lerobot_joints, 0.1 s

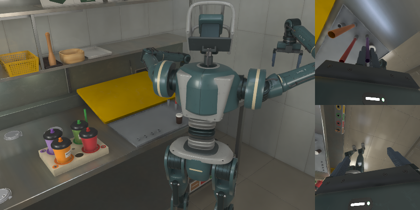R joints 130 62 -100 98 -67 113 -141, 401 -338 434, 0 0 -100, 0 -100 0, 110. L joints 98 39 -111 76 101 -76 35, 554 258 172, 0 -1 -100, 1 -100 1, 12. Torso joints 491. Base. Camera -1192 -239 902, 84 34 -43, 36 -93 -2
{"right_j1.pos": 130.3, "right_j2.pos": 62.2, "right_j3.pos": -99.8, "right_j4.pos": 97.7, "right_j5.pos": -67.1, "right_j6.pos": 112.9, "right_j7.pos": -141.4, "right_grip.pos": 100, "left_j1.pos": 98.3, "left_j2.pos": 38.9, "left_j3.pos": -110.8, "left_j4.pos": 75.9, "left_j5.pos": 100.6, "left_j6.pos": -76.2, "left_j7.pos": 35.2, "left_grip.pos": 11, "t1.pos": 491.1, "forward.pos": 0.0, "left.pos": 0.0, "turn_left.pos": 0.0}

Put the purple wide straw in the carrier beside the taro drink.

{"right_j1.pos": 130.3, "right_j2.pos": 62.2, "right_j3.pos": -99.8, "right_j4.pos": 97.7, "right_j5.pos": -67.1, "right_j6.pos": 112.9, "right_j7.pos": -141.5, "right_grip.pos": 100, "left_j1.pos": 98.4, "left_j2.pos": 39.0, "left_j3.pos": -110.8, "left_j4.pos": 76.0, "left_j5.pos": 100.5, "left_j6.pos": -76.3, "left_j7.pos": 35.2, "left_grip.pos": 9, "t1.pos": 491.1, "forward.pos": 0.0, "left.pos": 0.1, "turn_left.pos": 0.0}
